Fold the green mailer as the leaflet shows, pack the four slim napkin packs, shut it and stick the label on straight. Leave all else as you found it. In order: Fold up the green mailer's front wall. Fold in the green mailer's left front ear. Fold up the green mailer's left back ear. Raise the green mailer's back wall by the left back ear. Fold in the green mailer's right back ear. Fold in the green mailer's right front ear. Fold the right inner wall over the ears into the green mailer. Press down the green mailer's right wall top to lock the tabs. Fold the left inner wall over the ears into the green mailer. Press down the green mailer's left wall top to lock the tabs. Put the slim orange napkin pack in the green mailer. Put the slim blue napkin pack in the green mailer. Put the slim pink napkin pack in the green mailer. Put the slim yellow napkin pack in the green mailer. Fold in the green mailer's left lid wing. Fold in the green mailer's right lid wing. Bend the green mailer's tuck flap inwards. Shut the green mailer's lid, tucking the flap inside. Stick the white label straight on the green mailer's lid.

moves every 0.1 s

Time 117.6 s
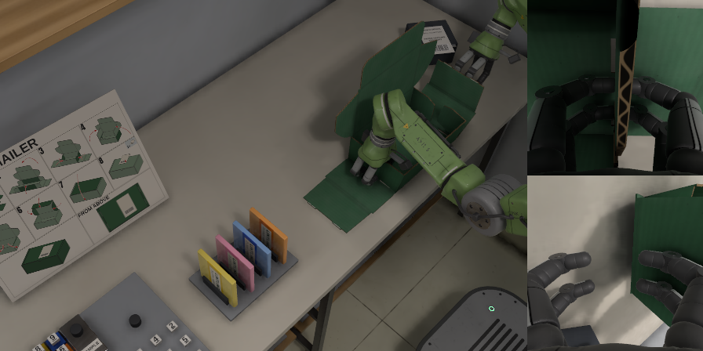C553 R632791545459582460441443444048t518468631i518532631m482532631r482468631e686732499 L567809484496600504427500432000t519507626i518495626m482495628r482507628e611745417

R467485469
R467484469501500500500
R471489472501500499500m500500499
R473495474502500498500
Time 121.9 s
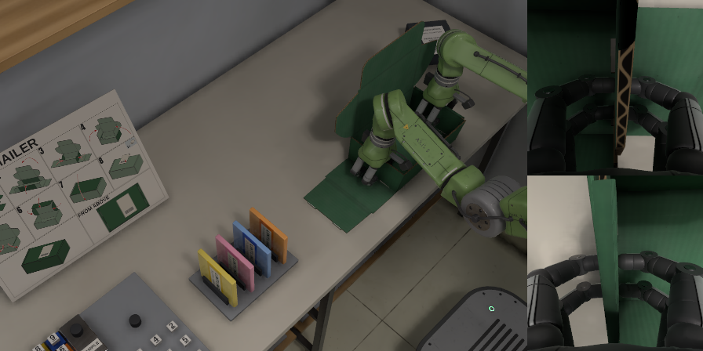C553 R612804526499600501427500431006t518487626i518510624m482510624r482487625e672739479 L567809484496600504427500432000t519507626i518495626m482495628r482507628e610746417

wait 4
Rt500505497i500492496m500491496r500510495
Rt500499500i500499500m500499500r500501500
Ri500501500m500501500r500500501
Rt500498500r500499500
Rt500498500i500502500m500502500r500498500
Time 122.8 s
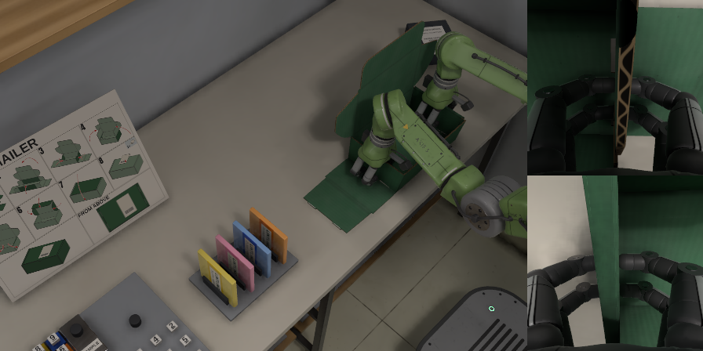C553 R612806526500600500428500431008t518486626i518510624m482511624r482487625e672739479 L567809484496600504427500432000t519507626i518495626m482495628r482507628e611746417

Rt500497500i500503500m500503500r500497500
Ri500503501m500503501
Rr500499501
Rt500498502i500504503m500504503r500498502
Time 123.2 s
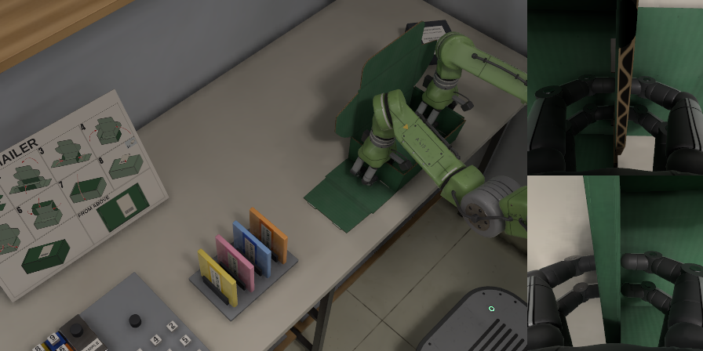C553 R612806526500600500428500431014t518483626i518514624m482514625r482484625e672739479 L567809484496600504427500432000t519507626i518495626m482495628r482507628e611746417

Rt500497503i500505504m500505504r500497503
Rt500497504i500506505m500505505r500496504
R500500500t501498502m500504503
Rt501498501i500503502m500503502r500498502
hold
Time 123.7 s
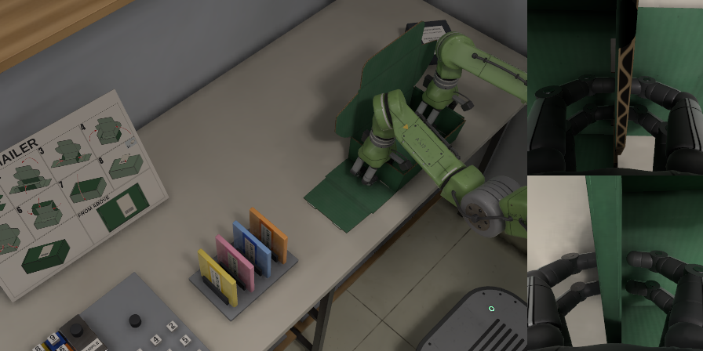C553 R612806526500600500428500431025t518479630i518520630m482520630r482480630e672739479 L567809484496600504427500432000t519507626i518495626m482495628r482507628e611746417

R500500500i500501501r500499501
hold
R500495500
R500486500
R500475500
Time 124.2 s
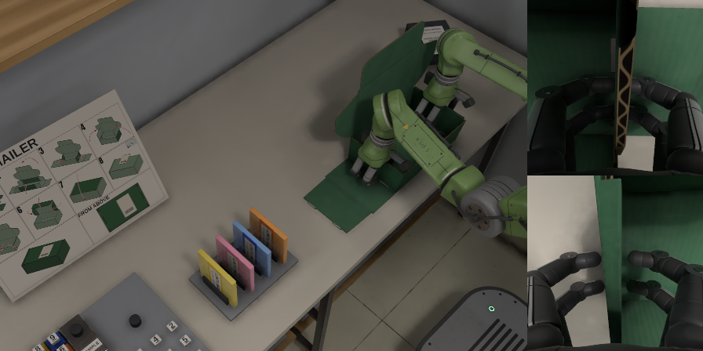C553 R612802527500600500428500431026t519479630i518521631m482520630r482479631e672738479 L567809484496600504427500432000t519507626i518495626m482495628r482507628e611746417

R500466500
R500463499
R500466499
R502476501e498494503 Le502502497
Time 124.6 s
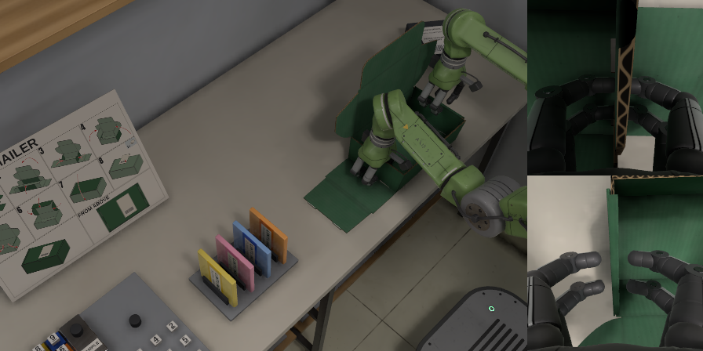C553 R612788526499600500428500431026t519479630i518521631m482520630r482479631e673734479 L567809484496600504427500432000t519507626i518495626m482495628r482507628e611746417

R505486505
R507494507
R507500508
R506505506
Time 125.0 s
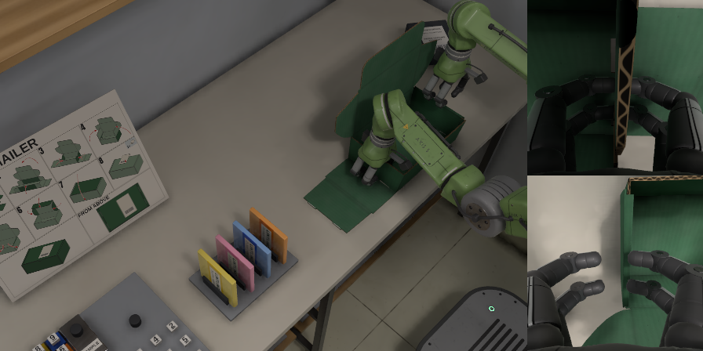C553 R615786529500600500428500431026t519479630i518521631m482520630r482479631e673733480 L567809484496600504427500432000t519507626i518495626m482495628r482507628e611746417

R503509502
R501511499
R501511498
R502512498m500501501
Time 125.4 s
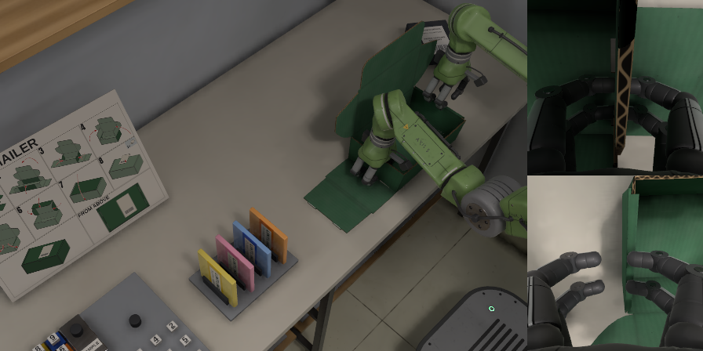C553 R615788529499600500428499431025t519479630i518520628m482519629r482479631e674734480 L567809484496600504427500432000t519507626i518495626m482495628r482507628e611746417

R503513498m500502502
R504514498i500502503m500503503
Ri500503504
Ri500503506m500504505
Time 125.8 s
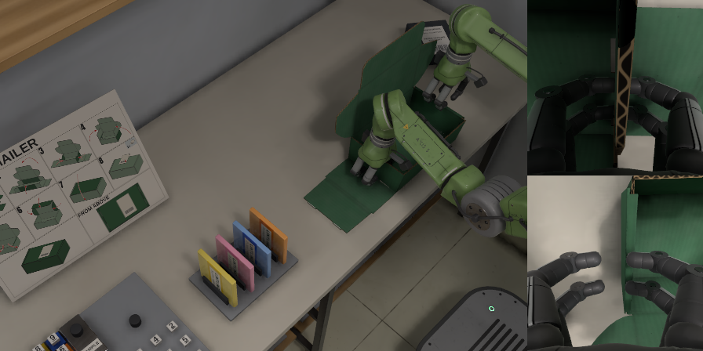C553 R615789529498600500428499431025t519479630i518519627m482519628r482479631e674735479 L567809484496600504427500432000t519507626i518495626m482495628r482507628e611746417

Ri500504506m500505505
Ri500504507m500505506
R504513498t500499500i500506507m500507506r500498500
R503502499500498497500t500493500i500513507m500514506r500493500
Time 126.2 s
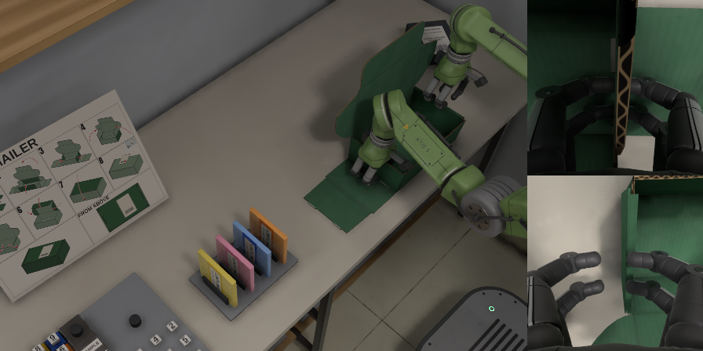C553 R615788529498600500428498431026t519478630i518520629m482520629r482478631e674735480 L567809484496600504427500432000t519507626i518495626m482495628r482507628e611746417

R501487500500496497500t500489501i500520506m500521505r500489500
R498483499500483498500i500520504m500521503
R496487497501467500500t500496500i500509499m500509499
R497495495501458500500i500498497m500497498
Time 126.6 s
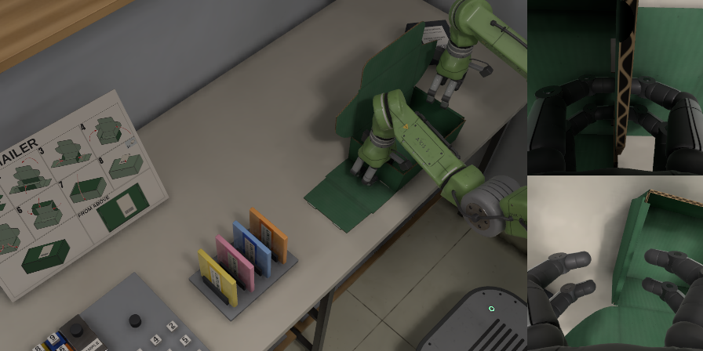C553 R615783529500600500453500411054t519468631i518538633m482539633r482469631e673733480 L567809484496600504427500432000t519507626i518495626m482495628r482507628e611746417

R498498494500455500500i500494497m500493498
R498499495500454500500i500495498m500494498
R498500495500455500500i500497499
R498500495500455500500
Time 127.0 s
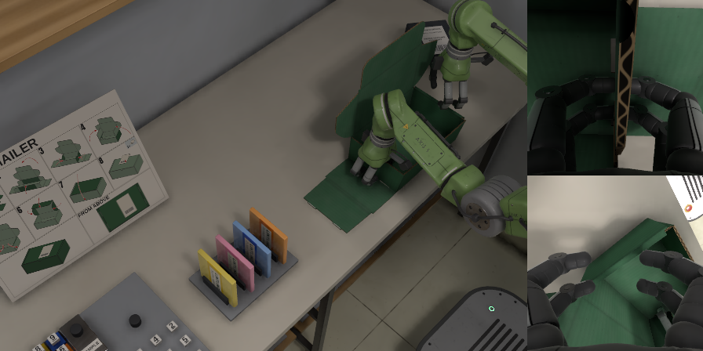C553 R614783527500600500517500401048t519468631i518533631m482532631r482468631e673735479 L567809484496600504427500432000t519507627i518495626m482495628r482507628e611746417

R498500494500455500500
R499500495500460500500
R499499496500466500500
R499499497500478500500
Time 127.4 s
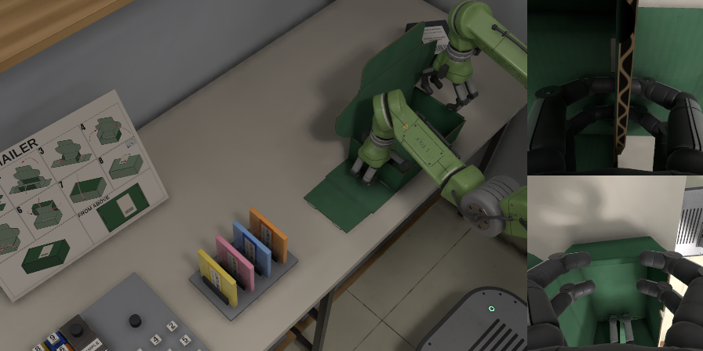C553 R614782525500600500566500425048t519468631i518532631m482532631r482468631e673737479 L567809484496600504427500432000t519507627i518495626m482495628r482507628e611746417

hold
R499501500500498500500
hold
R500500500
Lt500486491i500522485m500523482r500476482
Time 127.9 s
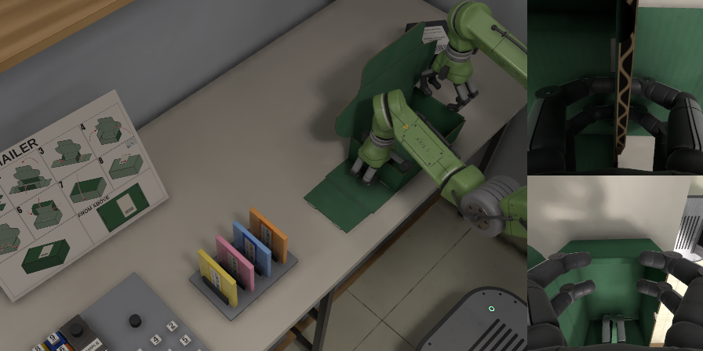C553 R614783525500600500569500428048t519468631i518532631m482532631r482468631e673737478 L567809484496600504427500432000t519507627i518495626m482495628r482507628e611746417

R498507501 L502511496t500493496i500511494m500512493r500488493
R496517502 L502510496t500501500i500501500m500501500r500499500
R497526502 L502509496i500500501m500500501r500500501
R499530501 L502507496t500501500i500499500m500499500r500501500
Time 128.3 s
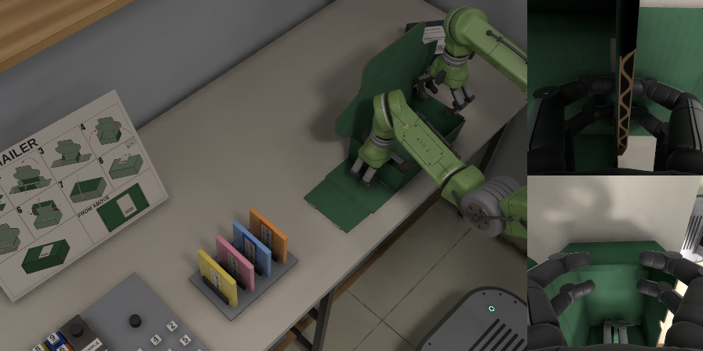C553 R613789525500600499569499428048t519468631i518532631m482532631r482468631e672740479 L567810484496600504427500432000t519509626i518494626m482493628r482508628e611746417

R500532500 L503505496t500502501i500498501r500501501
R500534499 L503503496t500504501i500497501m500497500r500503500
R500531499 L503500497t500512504i500486504m500486502r500513502
R501526499 L502497497t500521505i500477504m500478502r500522502
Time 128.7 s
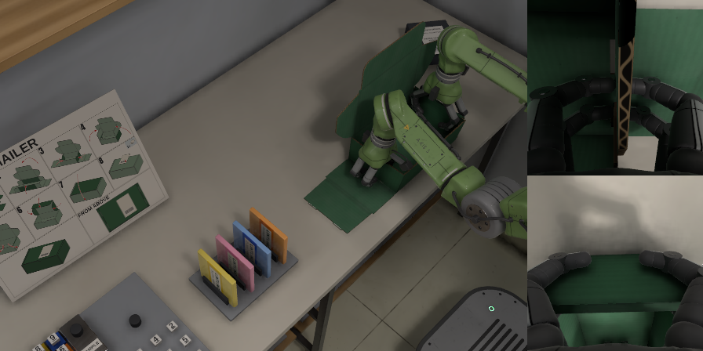C553 R612803526500600499569499428048t519468631i518532631m482532631r482468631e673744478 L567809483496600503427499432006t519513627i518491626m482489628r482512628e611746416

R502521499 L501488498500500499500t500529506i500469503m500472501r500527501
R501516499 L500478499500500498500t499527505i500474502m500485501r500515501
R500512499 L499465499500500497500t500509502i500492501m500495501r500505501
R501511499 L498456498499499496500t500495499i500503500r500499500
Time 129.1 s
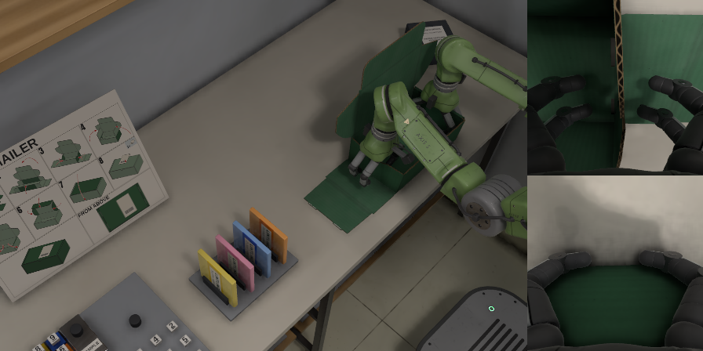C553 R612809526500600500569500428048t519468631i518532631m482533629r482469629e673745478 L567801483498600504427501432066t518543633i518461630m482466630r482534631e611744416

R502512498 L490459492500499495500t500490498m500502500r500498500
R502511498m500498503r500498503e500501499 L479468483503500493500t500493498i500504500e486492498
L470486473505500492500
Rm500498504r500497503 L464502468506500492500
